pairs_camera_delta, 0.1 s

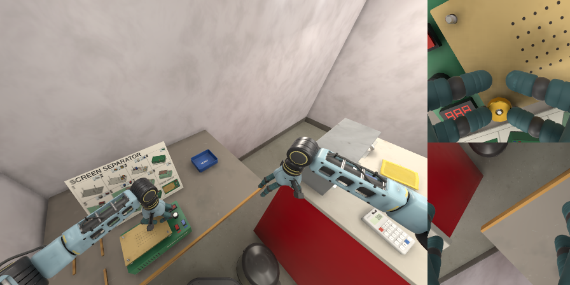R 257 187 564, 0 73 68, -100 0 0, 112, tips 19 -66 131, 19 66 131, -19 66 131, -19 -66 131. L -238 338 630, 1 78 62, -98 14 -16, 9, tips 18 13 109, 19 -13 109, -19 -14 109, -19 15 109. Base. Head 0 43. Camera 777, 0 -73 -68

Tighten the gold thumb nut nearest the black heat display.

R: position x=+0 y=-1 z=+1 thumb thumb_x=+0 thumb_y=+0 thumb_z=+0 index index_x=+0 index_y=+0 index_z=+0 middle middle_x=+0 middle_y=+0 middle_z=+0 ring ring_x=+0 ring_y=+0 ring_z=+0 | L: position x=-12 y=+0 z=+3 rotation rx=-1.1 ry=+24.5 rz=+22.9 thumb thumb_x=+0 thumb_y=+0 thumb_z=+0 index index_x=+0 index_y=+0 index_z=+0 middle middle_x=+0 middle_y=+4 middle_z=-2 ring ring_x=+0 ring_y=-7 ring_z=-2 | base forward=+0 left=+0 turn_left=+0.0
